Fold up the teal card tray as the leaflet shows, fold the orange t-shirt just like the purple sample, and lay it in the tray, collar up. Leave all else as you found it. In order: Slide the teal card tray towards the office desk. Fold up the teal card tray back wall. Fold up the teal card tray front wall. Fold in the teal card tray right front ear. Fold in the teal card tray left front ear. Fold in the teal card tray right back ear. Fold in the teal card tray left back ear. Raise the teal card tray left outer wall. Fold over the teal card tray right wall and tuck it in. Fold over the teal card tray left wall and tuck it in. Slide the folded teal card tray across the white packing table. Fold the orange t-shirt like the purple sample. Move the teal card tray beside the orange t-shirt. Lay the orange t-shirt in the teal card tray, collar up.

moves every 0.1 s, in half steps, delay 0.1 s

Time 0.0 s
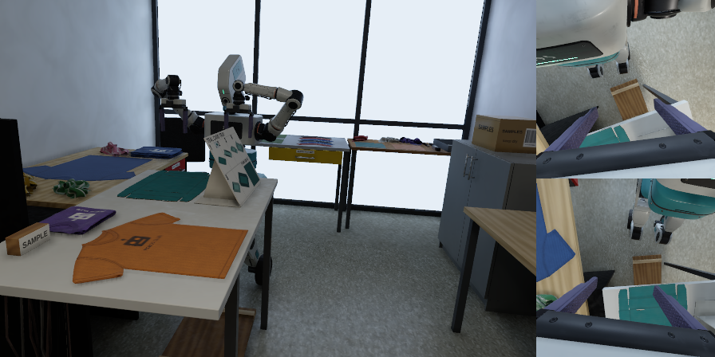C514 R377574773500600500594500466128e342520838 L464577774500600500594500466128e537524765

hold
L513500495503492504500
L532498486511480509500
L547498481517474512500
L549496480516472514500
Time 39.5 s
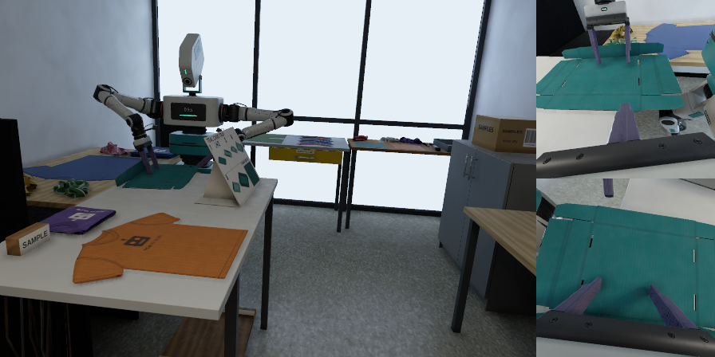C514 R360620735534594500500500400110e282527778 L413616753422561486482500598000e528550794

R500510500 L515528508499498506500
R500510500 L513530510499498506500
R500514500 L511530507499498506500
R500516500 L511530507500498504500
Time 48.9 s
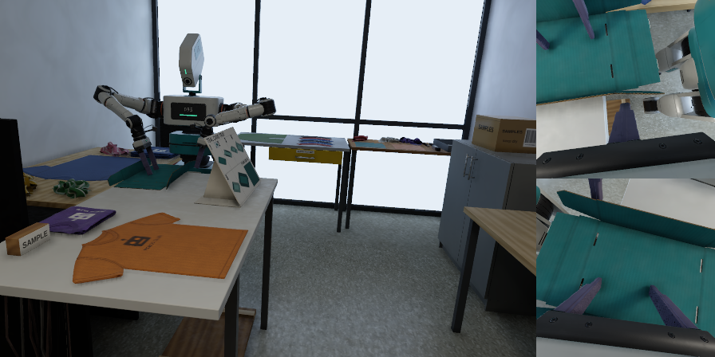C514 R359621734534594500501500400109e283528777 L409619761472596507510495599000e501535756

L500510530507500493500
L501504510
hold
hold
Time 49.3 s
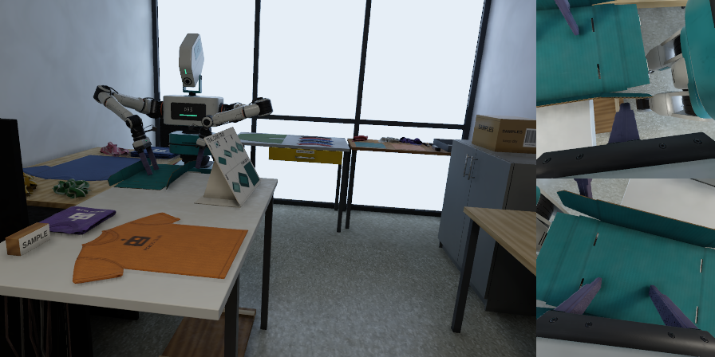C514 R359621734534594500501500400109e283528777 L409621767477597511510491599000e497535753

L483496508
L468492518
L461490519498500500500
L462492512
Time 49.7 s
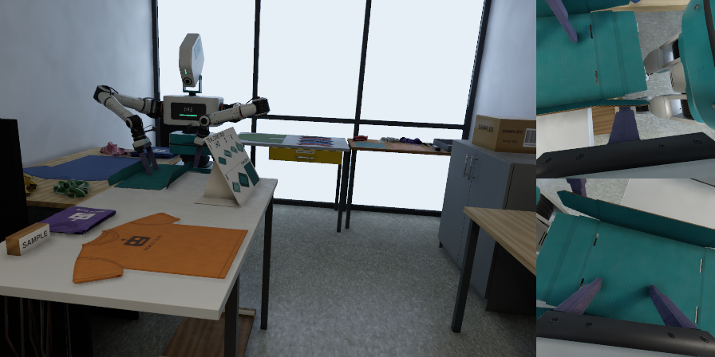C514 R359621734534594500501500400109e283528777 L405620769477597511510491599000e493534751

L463492506496500502500e458484483
L466492502496500502500e457482487
L464490496496500502500
L463490489496500502500
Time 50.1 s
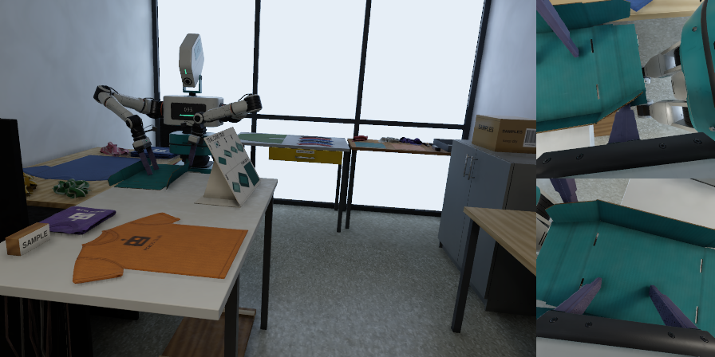C514 R359621734534594500501500400109e283528778 L397618771477597508510494599000e483530747

L464492482496500502500
L465492476
L467494470496500502500
L472496464
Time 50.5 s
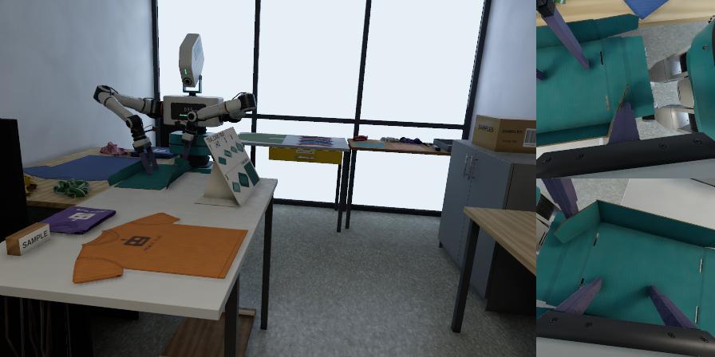C514 R359621734534594500501500400109e283528777 L389616766476597505509497600000e476529745

L479496461496500502500
L487498460
L493500461
L494500463
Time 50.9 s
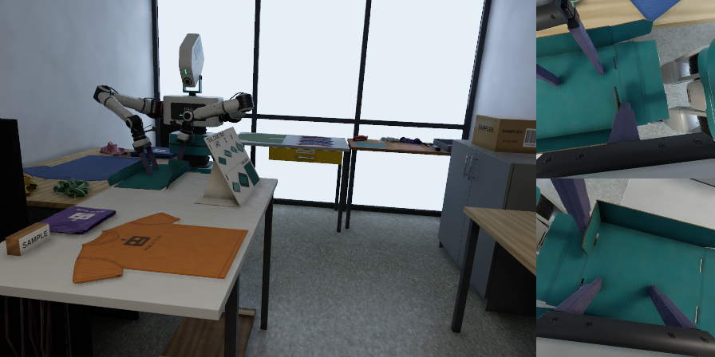C514 R359621734534594500501500400109e283528777 L385615758476597503510500600000e473529744

L498502464
L505502462
L513504463
L517506464e518502504
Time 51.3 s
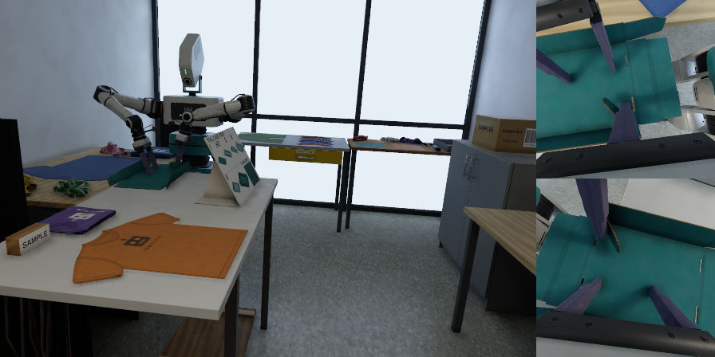C514 R359621734534594500501500400109e283528778 L385615750475597503510500600000e474531744

L524508465
L526508469
L518506482
hold
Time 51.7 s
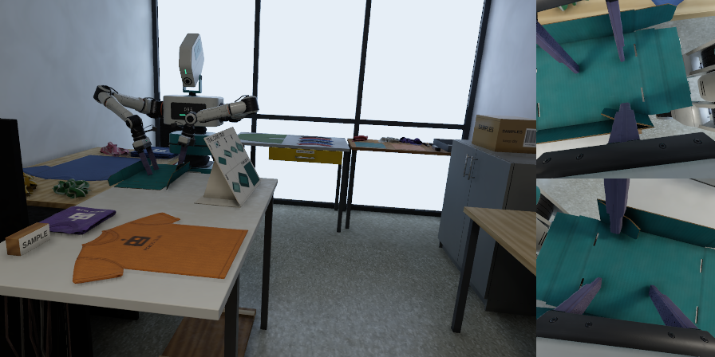C514 R359621734534594500501500400109e283528777 L390617744475597503510499600000e479532745

L500502498
hold
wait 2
L511504493
L522506489
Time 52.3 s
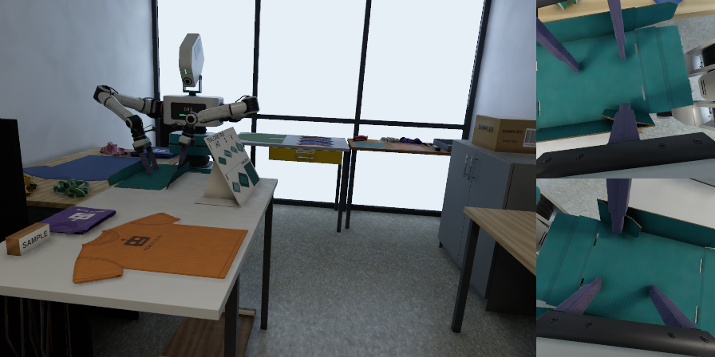C514 R359621734534594500501500400109e283528777 L391617744476597503510500600000e480533745

L517506490
L504502497
L485492508
L467482522
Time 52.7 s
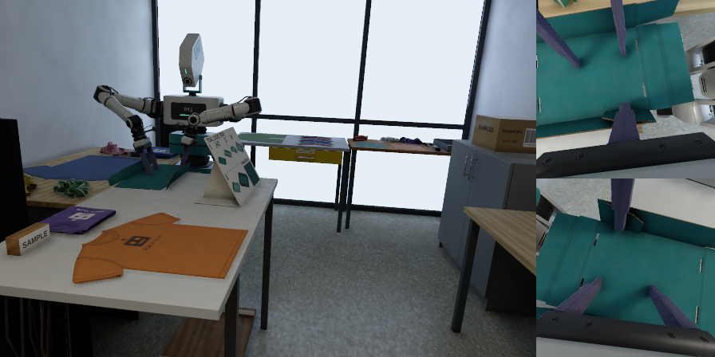C514 R360621734534594500501500400109e283528777 L393617742475597503510500600000e483534746

L465476538
L472474547
L486474549
L497474544e493470507
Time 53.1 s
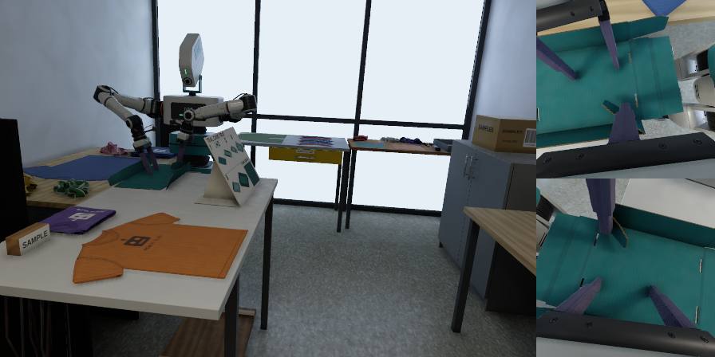C514 R360621734534594500501500400109e283528777 L387612750476597502509500600000e476530744

L504470531e505476509
L508468519e511482509
L507480509
hold
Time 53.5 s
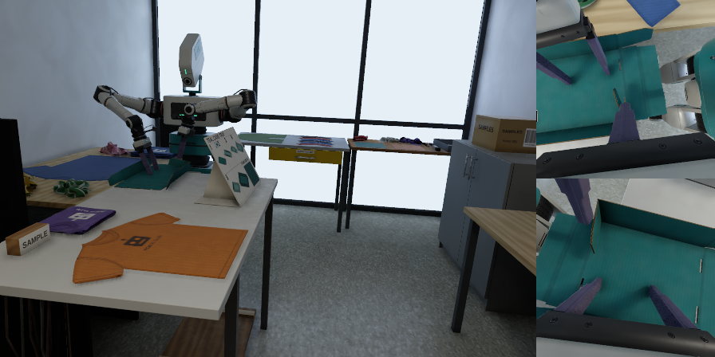C514 R360621734534594500501500400109e283528777 L387606757475597502509500600000e477524746

hold
hold
hold
hold
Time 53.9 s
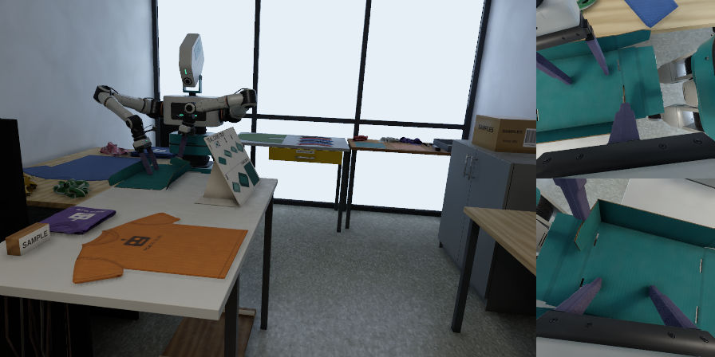C514 R360621734534594500501500400109e283528777 L387605758475597503510500600000e477524746

L500484464498500498500
L501470430
L504474416496500498500
L509486412494500497500
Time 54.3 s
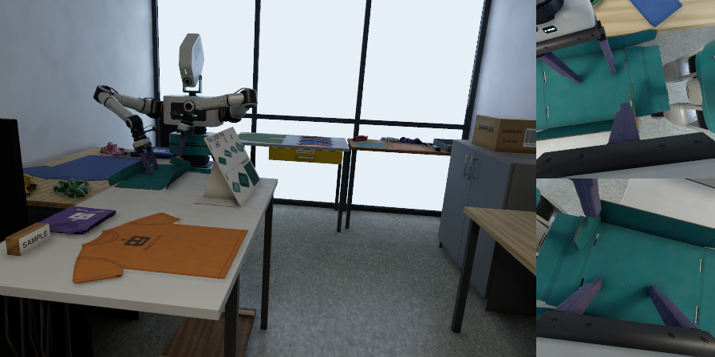C514 R360621734535594500501500400109e283528777 L388601750476597502509500600000e478524747

L511494409492500497500
L513500407492500499500
L513504409492500499500e498506498
L513504407490500499500e494502497
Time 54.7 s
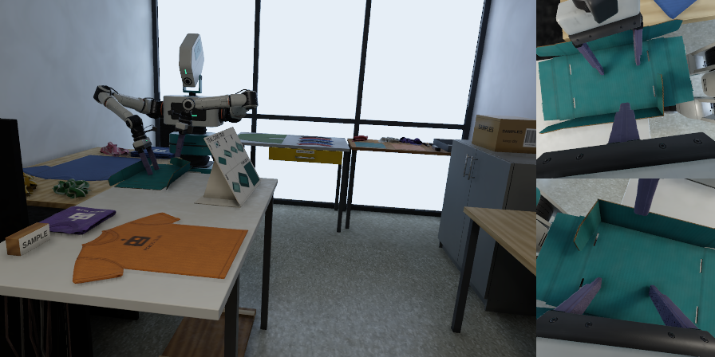C514 R360621734535594500501500400109e283528777 L390599731478598498510505599000e478526746

L513502407490500499500
L515502407492498499500
L515502407492498499500
L512502415490500499500
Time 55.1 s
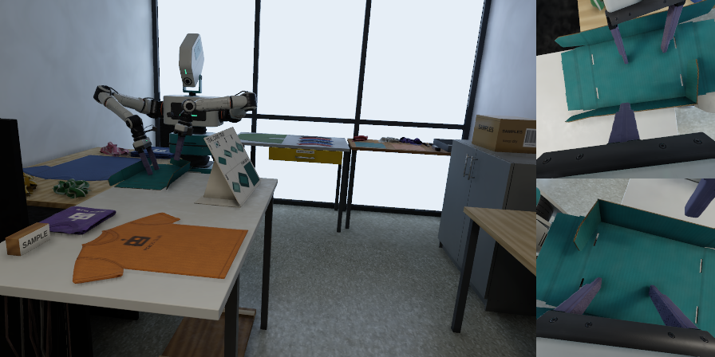C514 R360621734534594500501500400109e283528777 L394600710479597492509510599000e477528745

L506502448
L502502482
hold
hold
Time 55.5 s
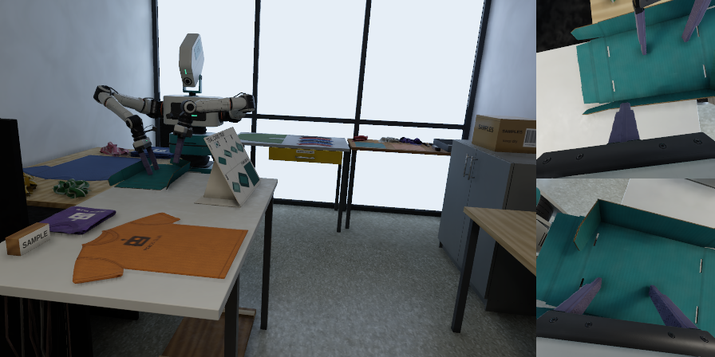C514 R360621734534594500501500400109e283528777 L395600699479597488510514599000e474530744

hold
L507504461496500500500
L511510423494500497500
L512520415494500499500
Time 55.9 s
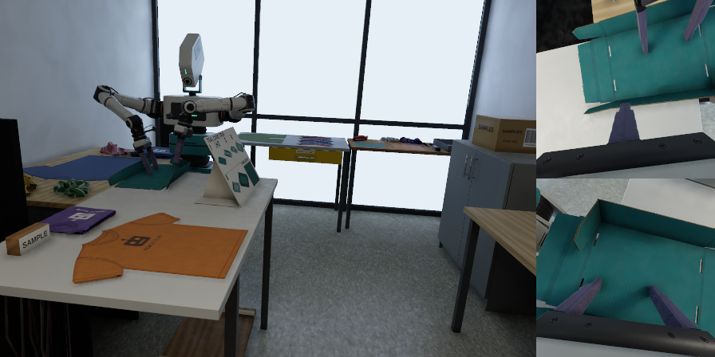C514 R360621734535594500501500400109e283528777 L396600695480597486510516598000e474531744

L513530423494500499500
L514546435494500499500
L511560447
L510572465
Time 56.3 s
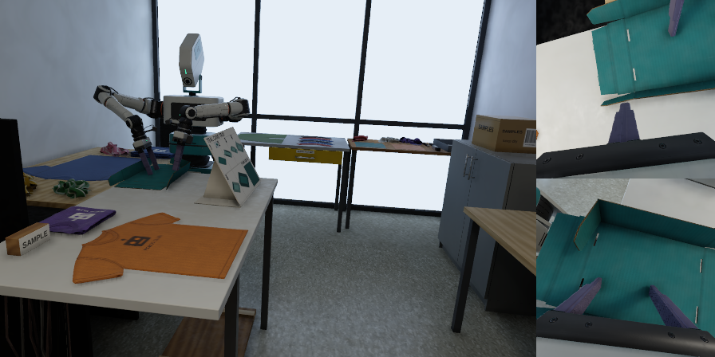C514 R360621734534594500501500400109e283528777 L399607679480597483510519598000e468537741

L508574481
L505550493498498500500
hold
hold
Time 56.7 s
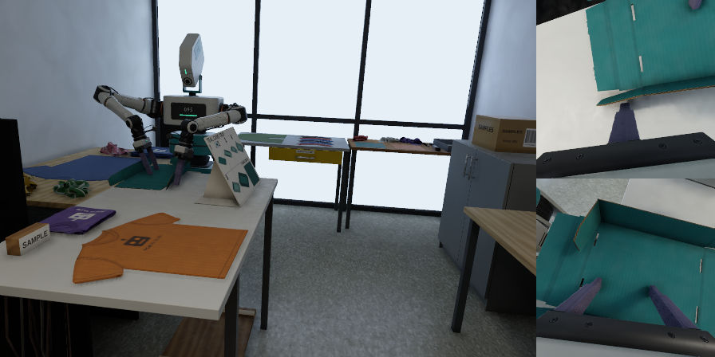C514 R360621734534594500501500400109e283528777 L401621674481596482510520598000e465545740

hold
L479496489
L458492483
L453492488500502502500
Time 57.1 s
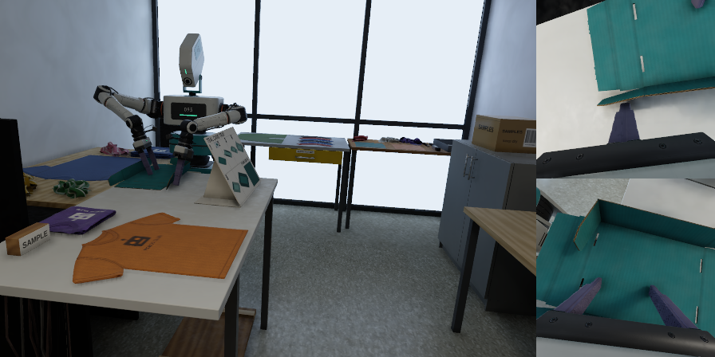C514 R360621734534594500501500400109e283528777 L400620673481596482509521597000e463545739

L459492493
L462490497500500502500
L463492504500500504500
L465492510502500504500
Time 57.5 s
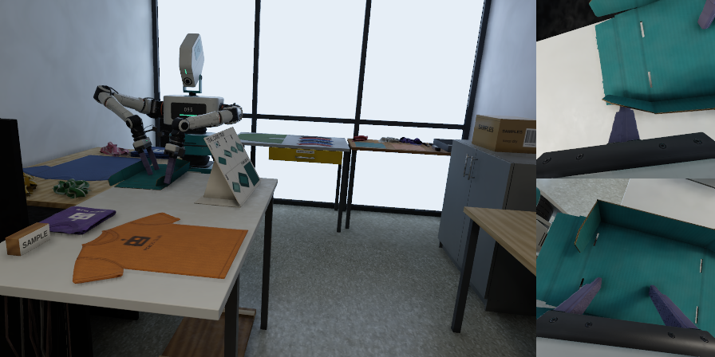C514 R360621734534594500501500400109e283528777 L390618671479596482510520597000e454545739

L464490516
L467490522504500502500e486486500
L470492529508502503500
L476496533508502503500
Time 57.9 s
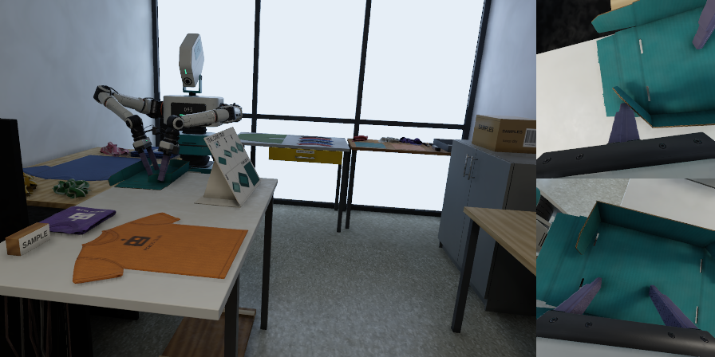C514 R360621734535594500501500400109e283528777 L383616675477596483509519598000e451544739

L480496536508500503500
L487496539508500503500
L493498541508500503500
L499500538508500501500
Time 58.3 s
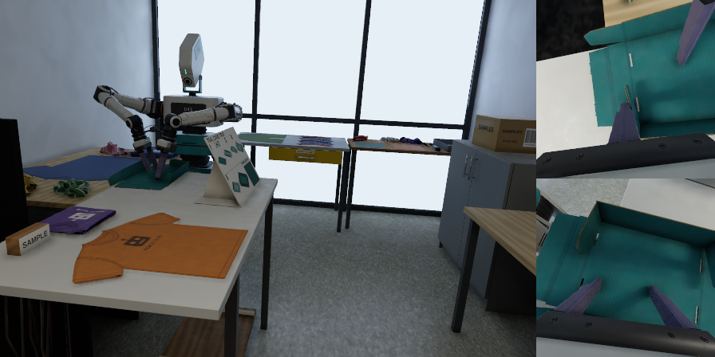C514 R360621734535594500501500400109e283528777 L378615683475596489510514599000e452542739

L502502532508500499500
L506504533508500499500
L512504534508500499500
L518504532508500499500
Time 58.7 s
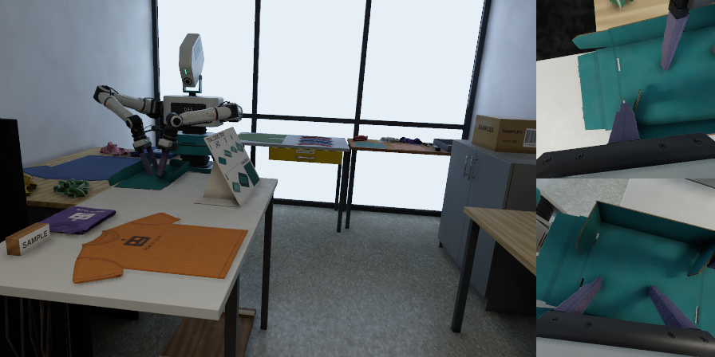C514 R360621734535594500501500400109e283528777 L379615691475597494509509599000e456541739

L522506531508502499500
L529508528
L534510522
L535510514
